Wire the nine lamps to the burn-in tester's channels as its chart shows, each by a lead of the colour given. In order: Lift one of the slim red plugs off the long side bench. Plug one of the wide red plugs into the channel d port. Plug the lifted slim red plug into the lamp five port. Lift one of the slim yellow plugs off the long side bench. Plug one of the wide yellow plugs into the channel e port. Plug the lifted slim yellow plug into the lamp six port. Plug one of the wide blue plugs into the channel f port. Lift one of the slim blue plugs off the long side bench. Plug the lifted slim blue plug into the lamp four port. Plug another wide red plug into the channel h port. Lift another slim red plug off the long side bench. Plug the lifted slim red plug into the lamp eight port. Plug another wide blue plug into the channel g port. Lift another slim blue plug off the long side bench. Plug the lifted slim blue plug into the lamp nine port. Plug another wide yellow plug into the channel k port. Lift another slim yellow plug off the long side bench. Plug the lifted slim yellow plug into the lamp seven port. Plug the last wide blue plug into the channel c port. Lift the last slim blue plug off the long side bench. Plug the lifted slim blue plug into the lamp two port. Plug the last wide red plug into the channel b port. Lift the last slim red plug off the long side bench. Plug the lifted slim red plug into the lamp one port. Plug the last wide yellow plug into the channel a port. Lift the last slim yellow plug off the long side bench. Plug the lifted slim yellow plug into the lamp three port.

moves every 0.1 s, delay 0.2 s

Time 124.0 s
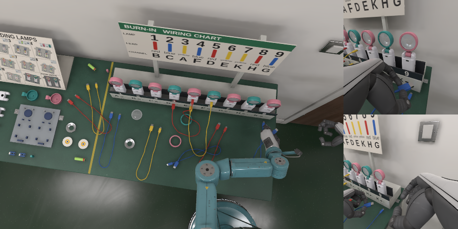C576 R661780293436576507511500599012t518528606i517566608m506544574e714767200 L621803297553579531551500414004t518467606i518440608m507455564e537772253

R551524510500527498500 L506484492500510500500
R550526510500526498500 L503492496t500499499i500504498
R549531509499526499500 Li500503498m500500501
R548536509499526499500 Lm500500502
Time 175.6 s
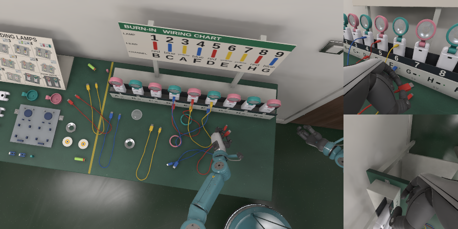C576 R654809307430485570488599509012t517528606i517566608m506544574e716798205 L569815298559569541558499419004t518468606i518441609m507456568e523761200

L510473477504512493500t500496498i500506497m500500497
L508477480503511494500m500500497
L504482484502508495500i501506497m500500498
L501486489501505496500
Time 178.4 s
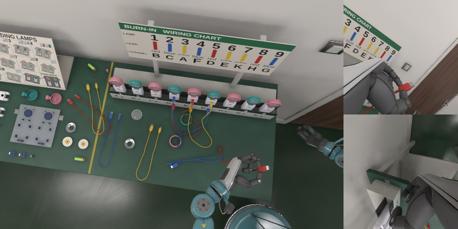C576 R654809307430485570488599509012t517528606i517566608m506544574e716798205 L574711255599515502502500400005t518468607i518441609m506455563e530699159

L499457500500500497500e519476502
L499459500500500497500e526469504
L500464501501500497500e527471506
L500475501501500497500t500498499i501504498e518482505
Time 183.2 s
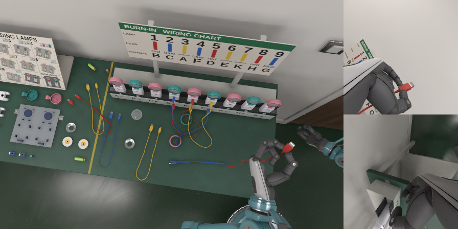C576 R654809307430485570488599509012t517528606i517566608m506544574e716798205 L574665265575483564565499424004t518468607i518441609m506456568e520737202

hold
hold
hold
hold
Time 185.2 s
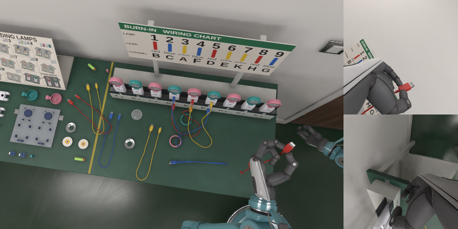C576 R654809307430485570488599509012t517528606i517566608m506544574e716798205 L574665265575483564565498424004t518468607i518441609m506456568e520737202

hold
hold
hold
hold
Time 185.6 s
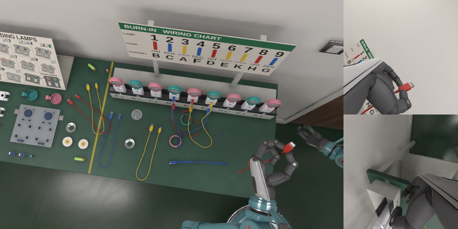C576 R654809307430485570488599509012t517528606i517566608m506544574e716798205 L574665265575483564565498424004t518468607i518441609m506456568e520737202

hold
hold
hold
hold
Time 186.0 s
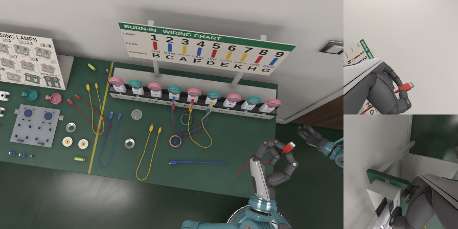C576 R654809307430485570488599509012t517528606i517566608m506544574e716798205 L574665265575483564565498424004t518468607i518441609m506456568e520737202

hold
hold
hold
hold
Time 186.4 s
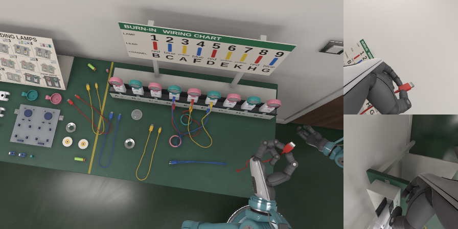C576 R654809307430485570488599509012t517528606i517566608m506544574e716798205 L574665265575483564565498424004t518468607i518441609m506456568e520737202

hold
hold
hold
hold
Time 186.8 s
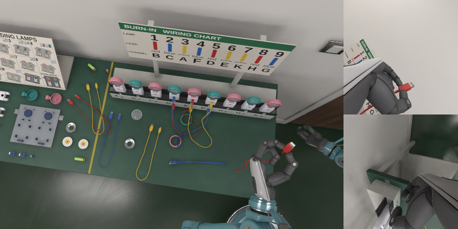C576 R654809307430485570488599509012t517528606i517566608m506544574e716798205 L574665265575483564565498424004t518468607i518441609m506456568e520737202

hold
hold
hold
hold
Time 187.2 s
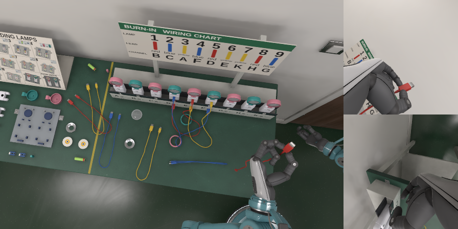C576 R654809307430485570488599509012t517528606i517566608m506544574e716798205 L574665265575483564565498424004t518468607i518441609m506456568e520737202

hold
hold
hold
hold
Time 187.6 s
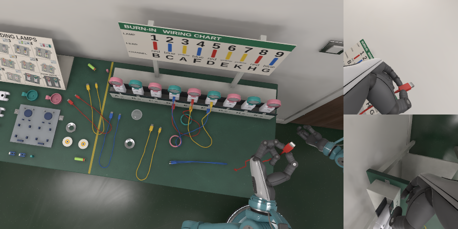C576 R654809307430485570488599509012t517528606i517566608m506544574e716798205 L574665265575483564565498424004t518468607i518441609m506456568e520737202

hold
hold
hold
hold
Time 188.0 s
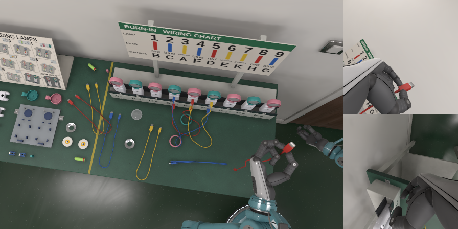C576 R654809307430485570488599509012t517528606i517566608m506544574e716798205 L574665265575483564565498424004t518468607i518441609m506456568e520737202

hold
L504502501500501501500
L510504502500503502500
L518508505499505503500
L525512507498508503500
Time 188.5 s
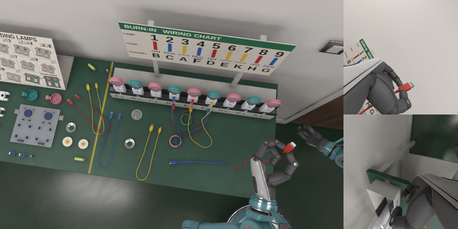C576 R654809307430485570488599509012t517528606i517566608m506544574e716798205 L575666266576484563564499423004t518468607i518441609m506456568e520737202

L530515508498509504500t499499499i501504498
L532516508498510505500
L533516508498510505500
L534516509498511505500
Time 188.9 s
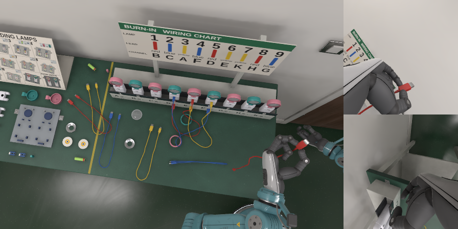C576 R654809307430485570488599509012t517528606i517566608m506544574e716798205 L588672268584491553553500415004t518468606i518441609m506456568e524739209

L534516509498511505500
L533516508498510505500
L533516508498510505500
L533516509498510505500
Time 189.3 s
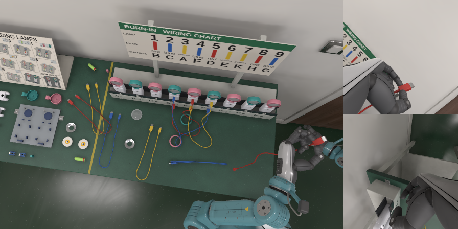C576 R654809307430485570488599509012t517528606i517566608m506544574e716798205 L601679271591498541541501409004t518468606i518441609m506456568e527741216

L533516509498510505500
L531517508498510505500
L523519505498510505500e506505507
L513523503498510506500
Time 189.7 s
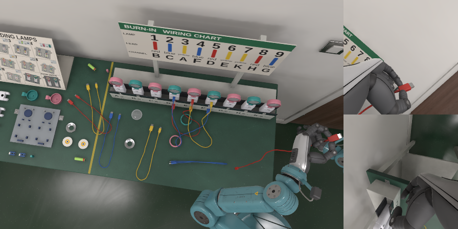C576 R654809307430485570488599509012t517528606i517566608m506544574e716798205 L617687274597507525525501403004t518468606i518441609m506456568e535743226

L501526500498509507500
L493529497499508508500
L488530495499508508500
L484530495499508509500
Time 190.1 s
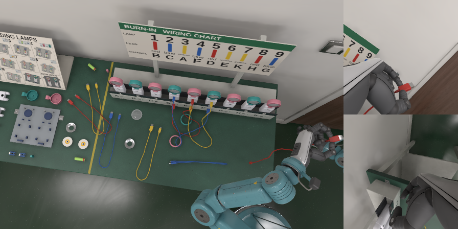C576 R654809307430485570488599509012t517528606i517566608m506544574e716799205 L619699274598517511512500401004t517468606i518441609m506456568e533747223

L478528495499506509500
L473525493499504509500
L472519492499502508500
L474515493500501506500e483482462
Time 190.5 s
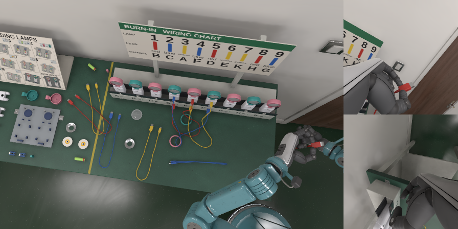C576 R654809307430485570488599509012t517528606i517566608m506544574e716799205 L612710272596528503503500400004t517468606i518441609m506456568e527749214

L476513494500501506500e482462449
L474514493500501507500e487441440
L467516492500500508500e495450446
L461519493500499508500t501498499i501505498e499475458
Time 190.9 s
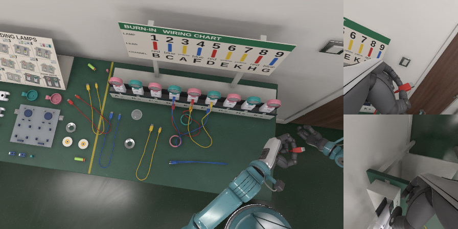C576 R654809307430485570488599509012t517528606i517566608m506544574e716798205 L599718268592538501501500400004t517468606i518441609m506456568e517732190

L462523494499499508500i501505497m500500499e500491470
L470531498499500508500t501497498m500500498
L480539504500501508500t501496498i501506497m500500497
L488546511500500508500t500496498m500500497
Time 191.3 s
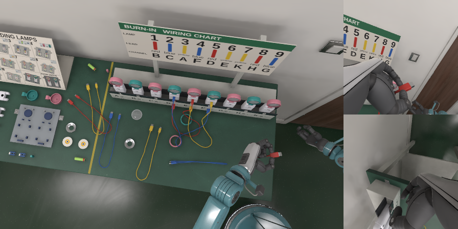C576 R654809307430485570488599509012t517528606i517566608m506544574e716799205 L584728266588548502502500400004t518468607i519441608m506456567e517726176

L494551516500500507500
L497555518499500506500m500499498
L498556518500500506500
L498553517500500506500
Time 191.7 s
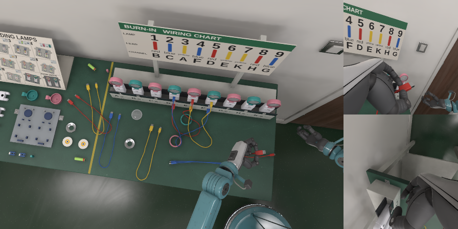C576 R654809307430485570488599509012t517528606i517566608m506544574e716798205 L580747271583556501502500400004t518468607i519441609m506456564e517728177

L498549516500500506500
L498540513500499505500
L499527508500499504500
L499514504
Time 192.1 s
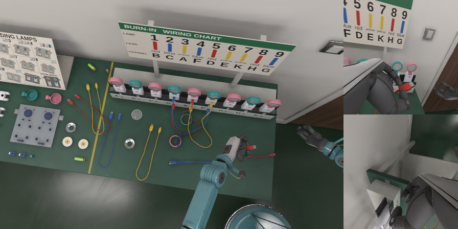C576 R654809307430485570488599509012t517528606i517566608m506544574e716799205 L579771279578563501502500400005t518468607i519441609m506455563e517734187

Lt500498499i500504498m500500501
Lt500499499m500501502
Lm500501503
Lm500501503
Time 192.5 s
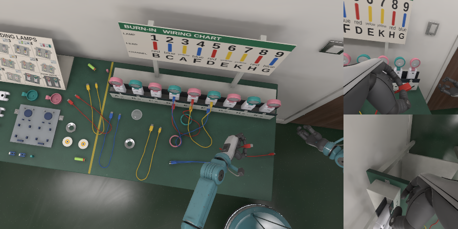C576 R654809307430485570488599509012t517528606i517566608m506544574e716798205 L579775280577564502502500400005t518468607i518441609m506455563e517736188

Lm500501503
hold
hold
R499501499502498498500 L502504503500499501500
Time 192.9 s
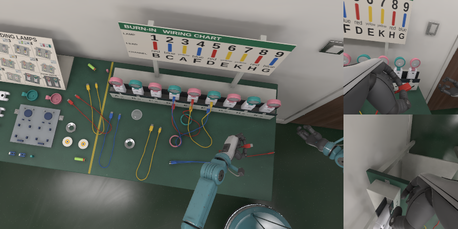C576 R654809307430485570488599509012t517528606i517566608m506544574e716799205 L579775280576564502502500400004t518468607i518441609m506457567e517736188

R498502497504496496500 L503510507499497503500
R497504496508492492500 L506519513499495507500
R496506494512489489500 L509526517499493509500
R496507492514487486500 L511529520499492510500
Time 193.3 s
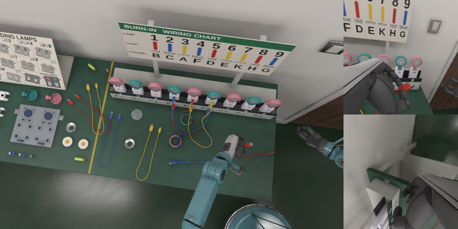C576 R653810306426485566492599512012t517528606i517566608m506544574e717798205 L580778282574567503505499400004t518468607i518441609m506457567e517737189

R495506492515486485500 L510528520499492510500
R494506492515485485500 L506521516500493508500t501497499
R493507491515485485500 L503513510500495505500i501505498m500499499
R493507491515485485500 L502506504500497503500i501504498m500499498
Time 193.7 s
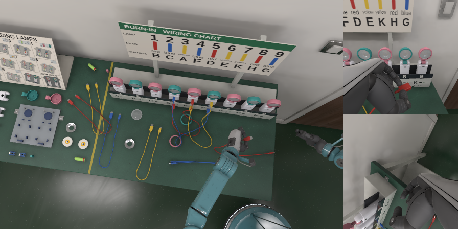C576 R650813303413490548508594533012t517528606i517566608m506544574e720798205 L584790291564577509515499401004t518468607i518441609m506457567e519746198

R493506491516485485500 L501502501t500498499m500499499
R493505491516485484500 Lm500500501
R493506491515486484500
R493506492515486485500 Li500503498
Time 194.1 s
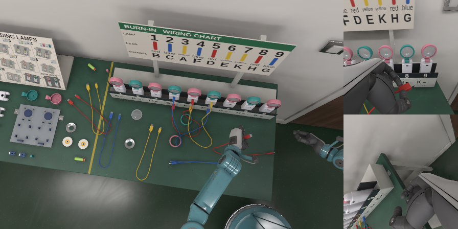C576 R647816298404503526518581556012t517528606i517566608m506544574e723796207 L584793292560579512519500402005t519468607i518441609m506456566e521749201

R492506491515485485500e505492507
R492505491515485485500e505491507
R492504491516485485500
R492505491515485485500
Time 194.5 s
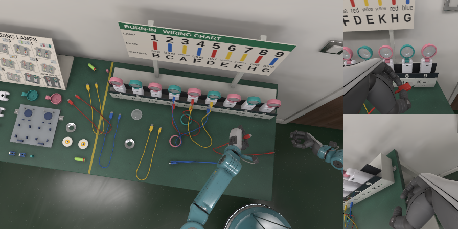C576 R643820293403525506520558579012t517528606i517566608m506544574e725792210 L584792292560579512519500402004t518468607i518441608m506456567e521749201

R492506490515485485500
R491505490515485485500
R491505490516486485500
R491505490516486485500
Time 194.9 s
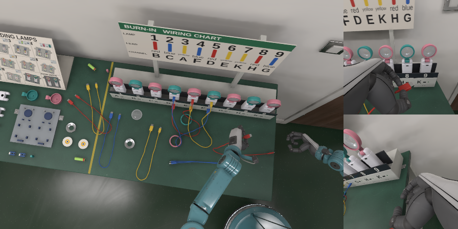C576 R640823288412546493511535593012t517528606i517566608m506544574e726790212 L584793292560579512519500402004t518468607i518441608m506456567e521749201

R491505490515485485500
R491506490515485485500
R491507490514486485500
R492510491511489488500
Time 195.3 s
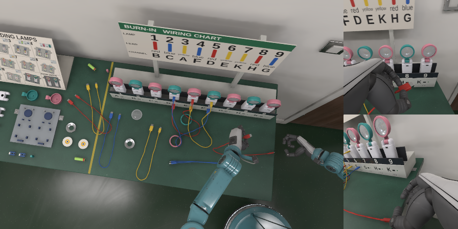C576 R637826284427567489495512599012t517528606i517566608m506544574e725787214 L584793292560579512519500402004t518468607i518441608m506456567e521749201

R494513493508492492500
R497513497505496496500e498500501
R499510499
R500505500
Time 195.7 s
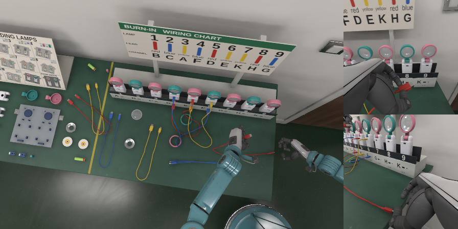C576 R634831281437577489484501599012t517528606i517566608m506544574e724787214 L584793292560579512519500402004t518468607i518441608m506456567e521749201

hold
hold
R496504498
R492508497
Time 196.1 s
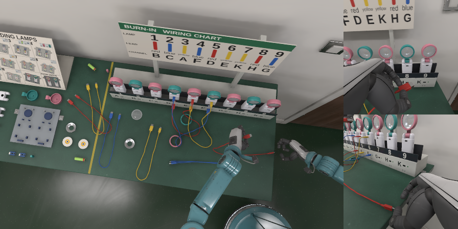C576 R634833281438578490484500599012t517528606i517566608m506544574e724787214 L584792292560579512519500402004t518468607i518441608m506456567e521749201

R487511495
R485512494
R487510493
R490508493
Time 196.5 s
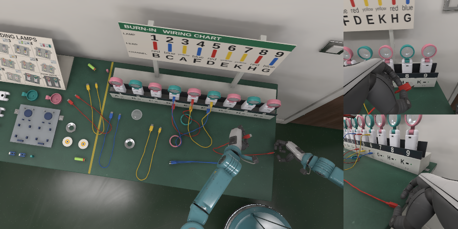C576 R630836279438577490484500599012t517528606i517566608m506544574e721789214 L584793292560579512519500402004t518468607i518441608m506456567e521749201

R495504493
R499500492
R501499492
R502500492
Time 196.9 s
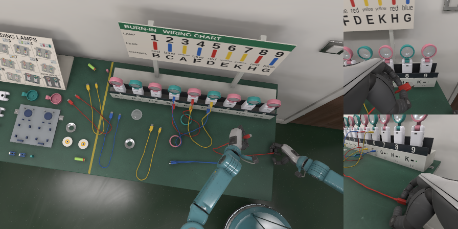C576 R627839276438577490484500599012t517528606i517566608m506544574e718792212 L584793292560579512519500402004t518468607i518441608m506456567e521749201

R502500492
R502500492
R504497496
R508493501
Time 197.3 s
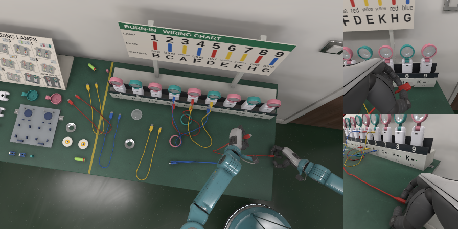C576 R628839272438578490484500599012t517528606i517566608m506544574e720794209 L584793292560579512519500402004t518468607i518441608m506456567e521749201

R512489511
R513488519
R513490521
R511493517
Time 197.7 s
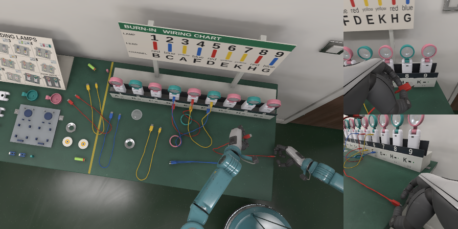C576 R632835276437577490484500599012t517528606i517566608m506544574e723791212 L584792292560579512519500402004t518468607i518441608m506456567e521749201

R506496509
hold
hold
R498502497500503499500
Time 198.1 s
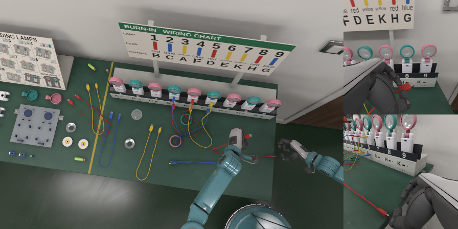C576 R635833281438577490484500599012t517528606i517566608m506544574e724788214 L584793292560579512519500402004t518468607i518441608m506456567e521749201

R496505494500506499500e497508493
R493508489500510500500 Lt499498498i500503499m500500501
R492510486500512500500
R491512489500511500500
